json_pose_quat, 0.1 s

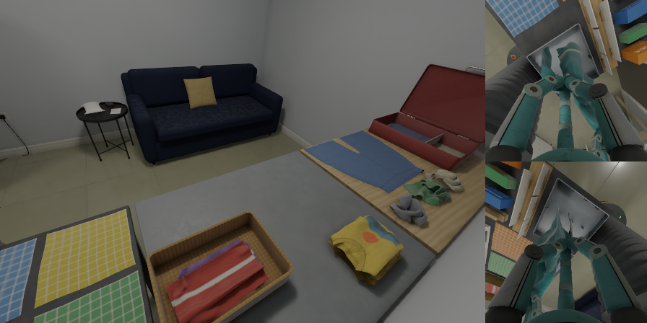R 457 -82 1181, 10 1 -99, -99 -1 -10, 0, tips 0 -6 147, 7 4 148, -8 4 148. L 456 100 1181, 11 1 -99, 99 1 11, 2, tips 0 6 147, 8 -6 148, -8 -7 148. Base. Camera 968 852 1492, -65 46 -61, 52 85 8
{"right": {"position": [0.457, -0.082, 1.181], "rotation": [0.039, -0.711, 0.701, -0.035], "gripper": 0.000, "thumb": [0.000, -0.006, 0.147], "index": [0.007, 0.004, 0.148], "middle": [-0.008, 0.004, 0.148]}, "left": {"position": [0.456, 0.100, 1.181], "rotation": [0.035, 0.703, 0.709, 0.040], "gripper": 0.002, "thumb": [0.000, 0.006, 0.147], "index": [0.008, -0.006, 0.148], "middle": [-0.008, -0.007, 0.148]}, "base": [0.000, 0.000, 0.000]}

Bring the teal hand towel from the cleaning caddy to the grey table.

{"right": {"position": [0.427, -0.087, 1.183], "rotation": [0.035, -0.711, 0.701, -0.032], "gripper": 0.050, "thumb": [0.000, 0.025, 0.123], "index": [-0.031, -0.018, 0.111], "middle": [0.032, -0.019, 0.109]}, "left": {"position": [0.428, 0.102, 1.182], "rotation": [0.034, 0.703, 0.709, 0.035], "gripper": 0.046, "thumb": [0.000, -0.026, 0.123], "index": [-0.030, 0.017, 0.111], "middle": [0.029, 0.016, 0.111]}}
